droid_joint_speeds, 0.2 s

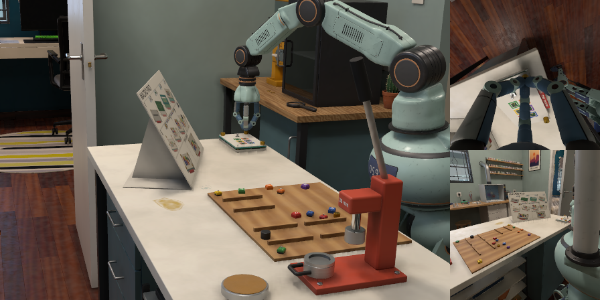R joints 63 58 66 8 54 165, 264 -576 48, -1 1 -100, -60 80 1, 1, tips 0 -9 146, 7 4 145, -7 4 145. Torso joints 285. Base. Camera 1094 1587 590, -32 -91 -26, -95 32 2

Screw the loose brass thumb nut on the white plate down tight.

[0.00, -0.01, -0.01, -0.02, 0.01, -1.97, 1.00, 0.000, -0.022, 0.011, 0.036, 0.024, 0.016, -0.032, 0.019, 0.018, 0.000, 0.000, 0.000, 0.00]
